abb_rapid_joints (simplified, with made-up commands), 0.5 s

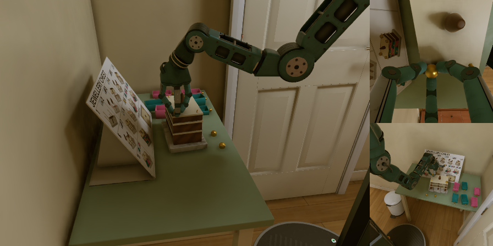R joints -14 24 86 -10 -72 -165, 567 104 953, 0 0 -100, -100 1 0, 19, tips 0 -18 153, 16 9 153, -16 9 153. Torso joints 787. Base. Camera 255 797 1331, 33 -81 -49, -93 -37 -1
MoveAbsJ [-14.1,24.2,86.5,-10.0,-71.9,-165.2], v10, fine, tool0;
g_MoveTo 19.3;
Set_thumb [0.0,-17.7,153.0];
Set_index [15.6,9.0,152.8];
Set_middle [-15.7,9.1,152.8];
Set_torso [786.7];
Set_base [0.0,0.0,0.0];

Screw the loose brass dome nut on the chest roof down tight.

MoveAbsJ [-19.9,33.0,71.4,-38.9,-93.2,-108.5], v300, fine, tool0;
g_MoveTo 1.0;
Set_thumb [0.0,-2.6,145.5];
Set_index [-1.8,-1.2,143.0];
Set_middle [1.5,-1.5,142.7];
Set_base [-0.1,0.0,0.0];
